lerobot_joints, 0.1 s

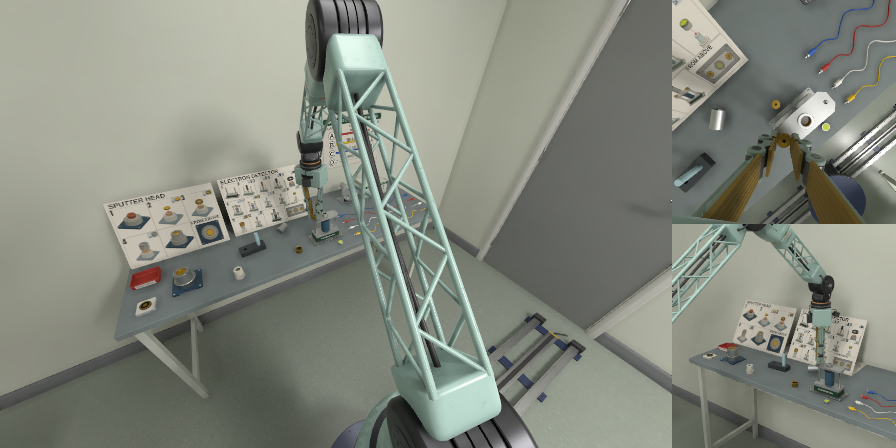R joints 12 45 88 0 47 -141, 879 -174 167, 0 0 -100, -77 -64 0, 25. Torso joints 153. Base. Camera 56 168 776, 69 -39 -61, -49 -87 0
{"j1.pos": 11.5, "j2.pos": 44.6, "j3.pos": 88.1, "j4.pos": -0.2, "j5.pos": 47.0, "j6.pos": -141.4, "grip.pos": 14, "t1.pos": 152.7, "forward.pos": 0.0, "left.pos": 0.0, "turn_left.pos": 0.0}

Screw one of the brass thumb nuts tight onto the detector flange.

{"j1.pos": 11.5, "j2.pos": 44.6, "j3.pos": 88.3, "j4.pos": -0.3, "j5.pos": 46.9, "j6.pos": -119.9, "grip.pos": 0, "t1.pos": 152.6, "forward.pos": 0.0, "left.pos": 0.0, "turn_left.pos": 0.0}
